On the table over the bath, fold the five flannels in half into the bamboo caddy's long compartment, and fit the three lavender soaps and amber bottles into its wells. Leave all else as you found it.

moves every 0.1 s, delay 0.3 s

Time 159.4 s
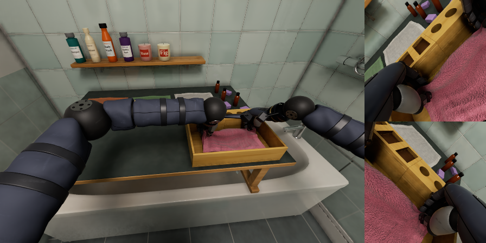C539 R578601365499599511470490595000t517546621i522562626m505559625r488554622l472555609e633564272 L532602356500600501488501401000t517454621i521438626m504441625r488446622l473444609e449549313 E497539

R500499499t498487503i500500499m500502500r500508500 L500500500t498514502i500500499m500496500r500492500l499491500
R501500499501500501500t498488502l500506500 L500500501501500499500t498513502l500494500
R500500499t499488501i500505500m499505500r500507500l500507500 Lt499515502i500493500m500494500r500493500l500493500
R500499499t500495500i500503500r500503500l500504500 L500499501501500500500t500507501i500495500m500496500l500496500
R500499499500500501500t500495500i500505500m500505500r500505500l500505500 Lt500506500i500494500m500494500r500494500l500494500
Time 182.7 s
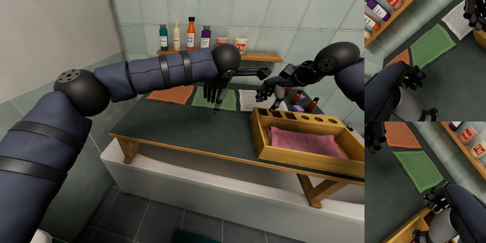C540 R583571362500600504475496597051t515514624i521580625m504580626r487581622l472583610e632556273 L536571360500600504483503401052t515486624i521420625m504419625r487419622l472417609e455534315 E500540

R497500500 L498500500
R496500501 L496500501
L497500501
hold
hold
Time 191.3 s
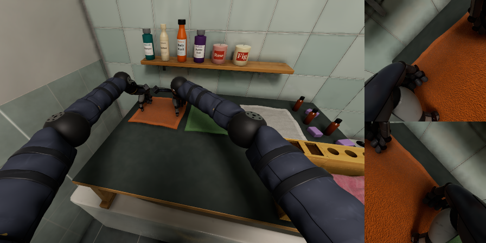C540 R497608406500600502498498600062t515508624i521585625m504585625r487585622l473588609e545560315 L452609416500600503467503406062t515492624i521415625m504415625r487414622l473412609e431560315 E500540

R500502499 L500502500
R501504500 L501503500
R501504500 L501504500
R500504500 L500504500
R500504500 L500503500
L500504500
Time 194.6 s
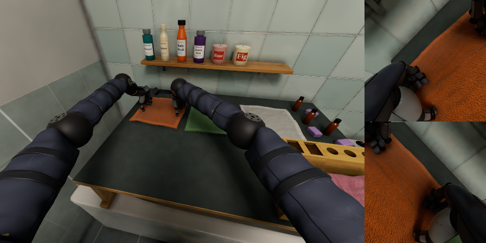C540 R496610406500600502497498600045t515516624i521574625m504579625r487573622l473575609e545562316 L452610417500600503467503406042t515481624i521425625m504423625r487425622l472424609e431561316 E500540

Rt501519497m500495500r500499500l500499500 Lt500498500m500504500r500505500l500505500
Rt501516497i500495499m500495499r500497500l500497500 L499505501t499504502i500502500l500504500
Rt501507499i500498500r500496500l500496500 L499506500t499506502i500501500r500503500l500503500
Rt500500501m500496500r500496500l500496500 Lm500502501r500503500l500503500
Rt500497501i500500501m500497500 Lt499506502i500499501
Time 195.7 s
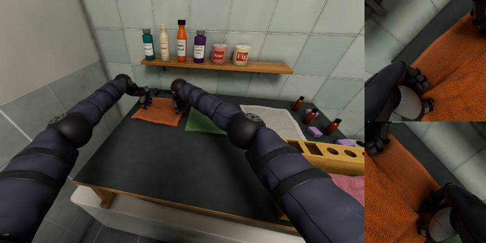C540 R496610406500600503497497600026t515530623i521567625m504575625r487567622l473569609e545562315 L452610417501600504467504406024t516468623i521431625m504428625r487433622l472431609e431562315 E500540

Rt499488502i500505501m500498500 Lt499512502i500495501
Rt499492502i500502501m500496501r500499500l500499500 Li500497500m501502500r500501500l500501500
Rt499495501i500501500m500499500r500496500l500497500 Lt499512502
Rt500501500i500498499r500495500l500495500 Lt499513502
Rt500502500i500497499m500498499 L498506499t499514502i500497501m500502500
Rt500506499i500495499m500497499l500497500 L498507499t500504501i500499500m500501500r500505500l500505500
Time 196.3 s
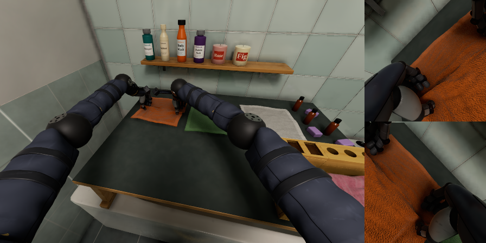C540 R496610406500600503497497600030t515528623i521571625m504574626r487571622l473574609e545562315 L452610417501600504467504406028t515472623i521430625m504428625r487428622l472426609e431561315 E500540

R500505500t501512497i500492499m500495499 Lt501495499i500503499m500502499
Rt501514496i500492499m500494499 Lt501487497i500507499m500504499
Rt501511497r500499500l500499500 Lt501485497i500508499
R500505501t501508498i500495499m500494499r500498500l500498500 Lt502479494i500510498m500506499
Rt500503499r500497500 Lt502483494i499510497m500507498r500502500l500502500
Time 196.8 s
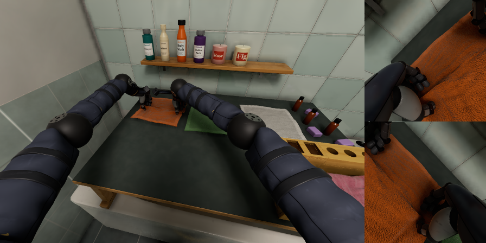C540 R496610406500600503498497600017t516537621i521565624m504573625r487568622l473569609e545562315 L452610417500600503466503406028t515472623i521431625m504429625r487433622l472431610e431561315 E500540

R501506500t500501501i500497500m500496500l500498500 Lt501493497i499508498m500506499r500503500l500503500
Rt499498501i500498500r500498500l500498500 Lt500502502i500504500m500504500r500503500l501503500
R501505499t500501500i499497500m500496500r500498500l500498500 L498506499
Rm500495500l500498500 Lt500502502m500503500r500502500l500502500
Rt500507498i500494498m500494499 Lt500498500i500506499m500505500r500503500l500503500
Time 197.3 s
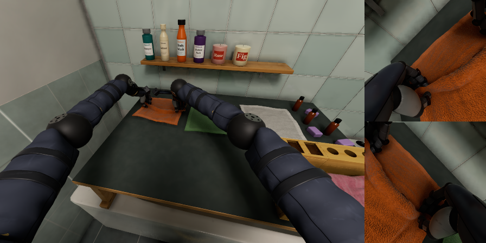C540 R496611406500600504497496600012t516540621i521563624m504571625r487564622l473566609e545562315 L452611417501600504466504406007t516456620i521436624m504433624r487436622l472434610e431562315 E500540

R501507499t500508498i500493498m500493499r500499500 Lt500499500i500505499
Rt501514494i500490497m500491498l500499500 Lt500495498i500508498m500506499l500502500
R501506499t501514494i499490497r500498500 Lr500502500l500502500
Rt502518491i499487495m500489497l500499500 Lt501489496i499510497m500508498
Rt502518491i499486495l500499500 Lt501488495i499511497
Rm500490497l500499500 Lt502483492i499514495m500509497
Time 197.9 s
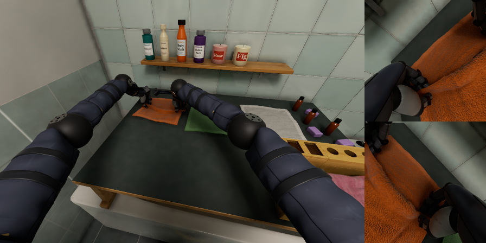C540 R496611406500600504497496600008t517543621i521562624m504569625r487562622l473564609e545562315 L452611417501600504466504406006t517457621i521438624m504434625r487440622l472438610e432562315 E500540

Rt502518491r500499500l500499500 Lt502482491i500516495m500508497r500501500l500501500
Ri500485495m500492498r500498500l500499500 L497506499t502482491
R500506500t502519491l500499500 Lt502481491m501507498r500502500l500502500
Ri500484495l500499500 L498507499t502481490i499518494
Ri499484495l500499500 Lm501507498r500502500
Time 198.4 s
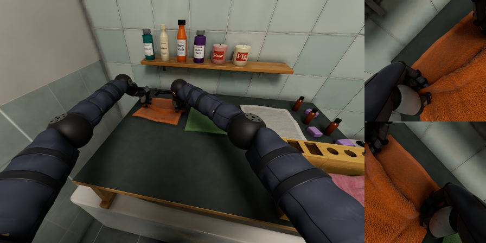C540 R496611406500600504497496600005t517544621i521562624m504564624r487560622l473563609e545562315 L452610417501600504467504406002t517455621i521437625m504440624r487441622l472440609e432562315 E500540

R500507500t502520490r500499500l500499500 Lt502480490l500501500
Ri499483494m500492498l500499500
R500506500l500499500 L499508499i498519493m500508497l500501500
Rr500499500l500499500 Lr500501500
Rt502521490l500499500 Ll500501500
R500507500i499483494m501492497
Rr500499500l500499500
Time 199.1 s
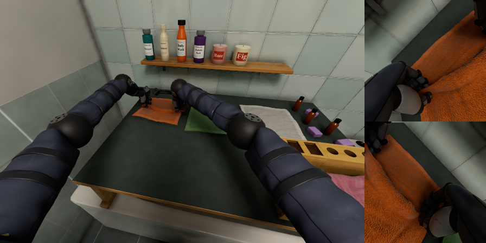C540 R496610407500600503498497600004t517544621i521562625m504563625r487558622l473560609e545562315 L452610417501600504467504406001t517455621i521437625m504440624r487444622l472442609e432562315 E500540

Rt502521489
Ri500482494
hold
Rt502522489
R500507500m500492497r500499500
R500506500i499482493l500499500 L498506499
R500504500 L498505499
R500501500m500492497 L498503499
R500498500 L498500499498499501500t502479489
R500494500 L498496499
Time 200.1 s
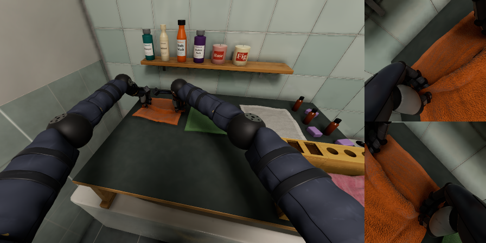C540 R497610406500600503498497600004t517544622i521562625m504563625r487557622l473558609e545562315 L452610417501600504466504406001t517455621i521437625m504440624r487444622l472443609e431562315 E500540

R500491499 L498493499
R500489499t502523488i498481493m500493497 L499490499
R500488499r500499500 L501489499499500500500
R501488499499500499500i499481493 L501489499
R501488500m501493497l500499500 L500489499
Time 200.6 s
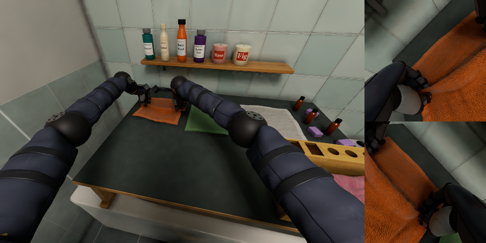C540 R497607406500600502498498600003t517544622i521561625m504561624r487557622l473558609e546560315 L452607416500600502467502406001t516455621i520438625m504440624r487444622l472443609e431560315 E500540

R500487499 L499488498
R500486498 L500487498
R501485499 L500487498
R501484499e503488501 L501485498i500519493
R501483497e506486500 L501483497499500500500
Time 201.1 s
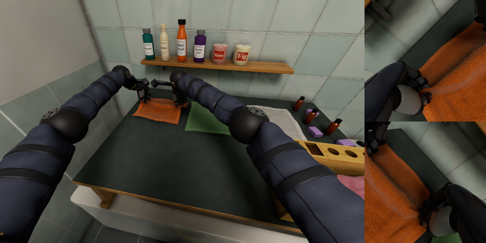C540 R497600405501600502498498600003t517543622i521561626m504561624r487556622l473557609e546556315 L452601416500600501467501406001t516455621i520438625m504440624r487444622l472443609e430557315 E500540

R502481496500499500500e508486501 L501482496
R502480495 L502482495500499500500r500501499
R503479495 L503480495500499500500i498519493
R503479495499499500500 L503479493
R503478494 L503480493m500508497l500501500
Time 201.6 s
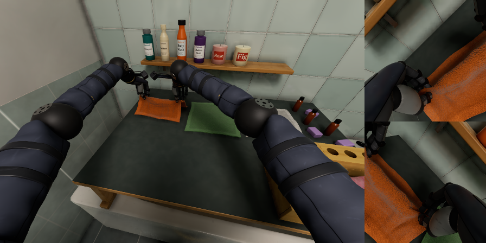C540 R497590404501600502497498600003t517543622i521561626m504561624r487556622l473557609e549550316 L453592414500600501468501405001t517455621i522438625m504440624r487445622l472443609e427553314 E500540

R503479493 L503481493500499500500
R503481493 L504482492
R504483493499499500500 L504484491499499500500t502478489m501508497
R504485492 L504485491i498520493
R505486492500499500500t502524488 L504486491
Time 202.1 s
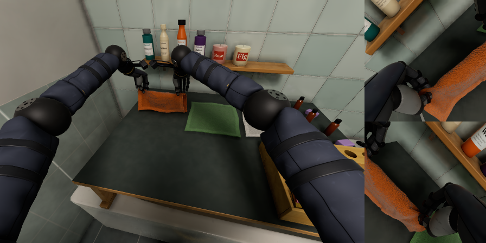C540 R499580401501600501496499600003t517543622i521561626m504561624r487556622l473557609e552546316 L454582411500600501469501405001t517455621i522438626m503441625r487446621l472444609e424549313 E500540

R506486491500499501500 L506487489500499500500t502477488r500501500e491490497
R507487490500498501500 L507487487m501509496l500501500
R508487488m500492498 L508487486500499500500i500520492
R509487487499499500500 L509488485499498500500
R510488486499498500500i499480493m500492497r500499500 L509488484
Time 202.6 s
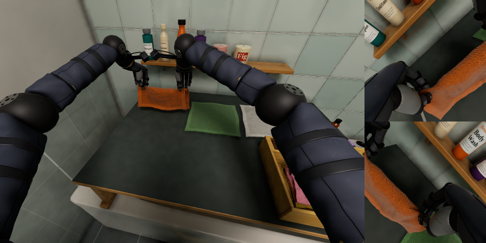C540 R502571396500600501493499600003t517544622i521561626m504561624r487556622l473557609e560542316 L457574404500600500470500404001t516456622i520438626m504441625r487446621l472444609e418544311 E500540

R511489485l500499500 L511488482499499500500
R513489484499498500500t502525487i499480492e522493496 L512488481500498500500
R513488483499497500500m501492497e521496496 L513489480
R514489482500497500500r500499500e521502497 L514490478499498500500
R515490481500498500500i500480492e522501496 L514490477
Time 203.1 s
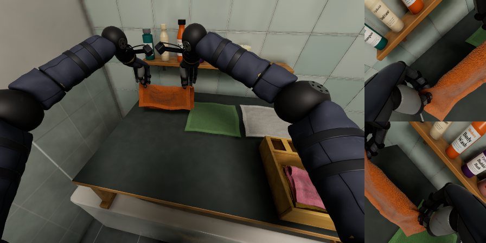C540 R508565388500600500490500600002t517543622i520561626m503560625r487555622l472557609e571539314 L463567395500600500474500404001t517456622i520439626m504441625r487446621l472445609e413541308 E500540

R516491480499498500500 L515490477500498500500
R516491479499497500500 L516490476500498500500
R517491479499497500500 L516491474499498500500
R517492479499497500500 L517492473499498500500
R517493479499497500500 L517493474499498500500
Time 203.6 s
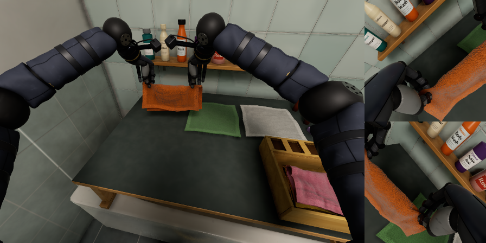C540 R516559377500600500485500599002t517543622i521561626m504560625r487554622l473556609e584539312 L471562383500600500477499403001t516456622i521439626m504441625r487446621l472445609e410538306 E500540

R515495480499497500500 L515494477499498500500e501490498
R513496484 L512496481
R509497488500498500500 L509497486500499500500
R505498493 L506498491
hold
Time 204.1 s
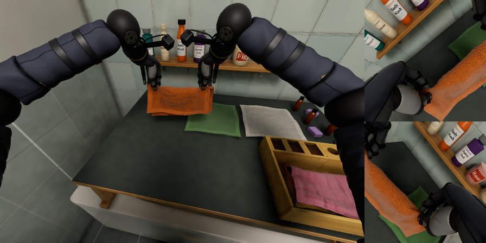C540 R525556366500600499481501598002t518543622i521561626m504560625r487554622l473556609e595539307 L479558370500600499481498402001t516456622i521439626m504441625r487446621l472445609e409534305 E500540

hold
R500500500
hold
hold
hold
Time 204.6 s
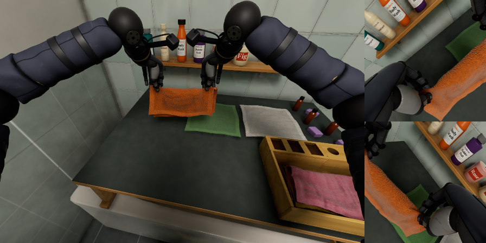C540 R526555365500600499479501598002t518543622i521561626m504560625r487554622l473556609e597540306 L481558367500600499481498402001t516456622i521439626m504441625r487446621l472445609e410533305 E500540

hold
hold
hold
hold
hold
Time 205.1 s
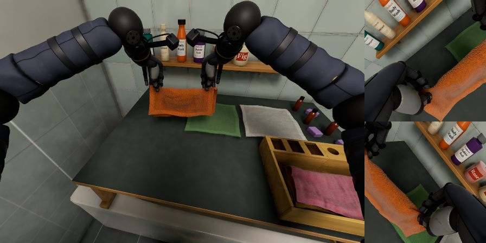C540 R526555365500600499480501598002t518543622i521561626m504560625r487554622l473556609e597540306 L481558367500600498481498402001t516456622i521439626m504441625r487446621l472445609e410533305 E500540

hold
hold
hold
hold
hold
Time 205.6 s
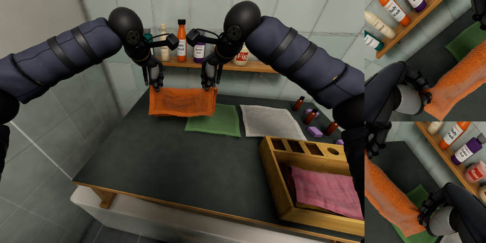C540 R526555365500600499480501598002t518543622i521561626m504560625r487554622l473556609e597540306 L481558367500600498481498402001t516456622i521439626m504441625r487446621l472445609e410533305 E500540

hold
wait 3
B500500497
B500500486
B500500471
L503500500 B500500457
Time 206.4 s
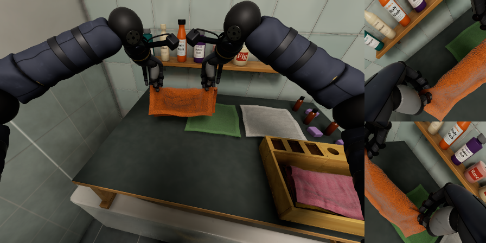C540 R526555365500600499480501598002t518543622i521561626m504560625r487554622l473556609e597540306 L481558367500600498481498402001t516456622i521439626m504441625r487446621l472445609e410533305 E500540

R503500500 L504500500500500501500 B500500446
R503500500 B500500437
Rt502526487 B500500431
B500500428
R500499499l500499500 B500500429
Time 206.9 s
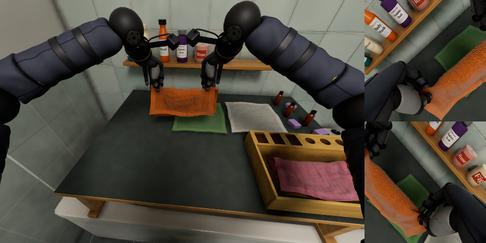C540 R526555365500600499480501598002t517543622i521561626m504560625r487554622l473556609e599540304 L481558367499600498481498402001t517456622i520439626m504442625r487446621l472445609e413533307 E500540

B500500433
Ri499479492m500491496 B500500440
B500500450
Rr500499500 B500500463
R498500499t503527486 B500500476
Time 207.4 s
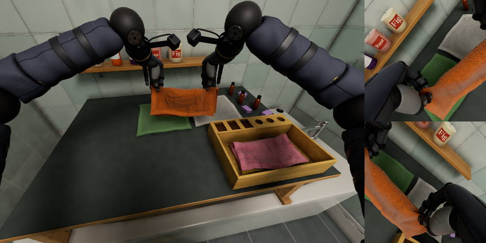C540 R526555365500600499479501598002t516543623i521561626m504560625r487554622l472555609e599540304 L481558367499600498481498402001t517456622i520438626m504442625r487446621l472445609e412533307 E500540

L498500499
R497500500 L497500499
hold
hold
hold
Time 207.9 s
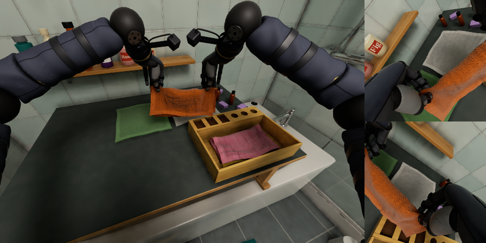C540 R526555364500600499479501598002t516543623i523559626m504560625r487553622l472555609e597540306 L481558367499600498481498402000t517456622i520438626m504442625r487446621l472445609e410533305 E500540

hold
hold
hold
hold
hold
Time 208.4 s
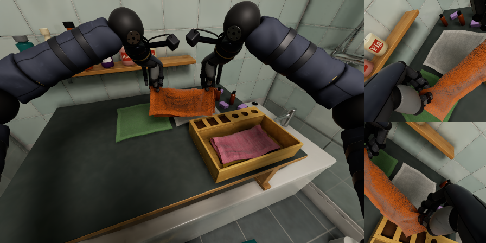C540 R526555365500600499479501598002t516543623i523559626m504560625r487553622l472555609e597540306 L481558367499600498481498402000t517456622i520438626m504442625r487446621l472445609e410533305 E500540

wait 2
R503500499500499500500 L504500497500499500500
R508500497500498500500 L508499494500498500500
R514500496500497500500 L514499491500497500500
R518499495500496500500l500499500 L519499488501496500500
R522499493500495500500 L522499486501496500500
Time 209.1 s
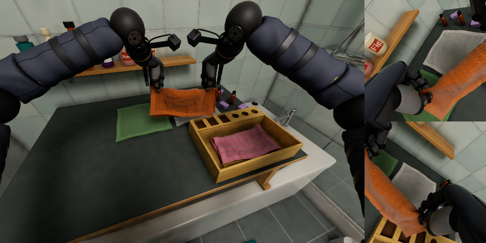C540 R528555364500600499478501598002t516543623i523559626m504560625r487553622l472555609e599540306 L483558366499600498483498402000t517456622i520438626m504442625r487446621l472445609e411533305 E500540

R525500492500495500500 L524499485500495500500
R525500492500495500500 L526500484500495500500
R525499493500495500500 L525500484500495500500
R524499493500495500500 L524500484500495500500
R524500492500495500500 L524499484500496500500e520490503
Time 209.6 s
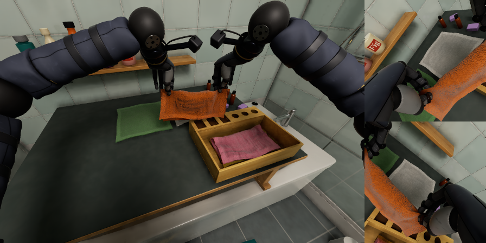C540 R540555361500600500470500595002t517543623i523559626m504560625r487553622l472554609e608543300 L495557359500600499491499400001t517456622i520438626m504442625r487446621l472445609e419530308 E500540

R523500492500495500500 L524499485501496500500
R523499492500496500500 L524500485501496500500
R523500492500496500500 L524500485500496500500
R523500492500496500500 L523500486500496500500
R523500492500496500500e515501483 L523500486500496500500
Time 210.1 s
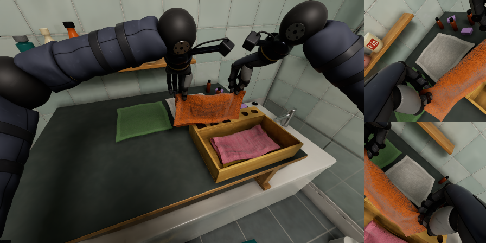C540 R553555356500600500461500592002t517543623i523560626m504560625r487553622l472554609e618546292 L508557350500600500500500400001t517456622i520438626m504442625r487446621l472445609e430526310 E500540

R522500491499496500500 L523500486500496500500
R521499491499496500500 L522500485500497500500e523492499
R521500491500496500500 L522500486500497500500e522487496
R523500491500497500500 L523500486500497500500e524483493
R524501490500497500500 L525500485500497500500e526488494
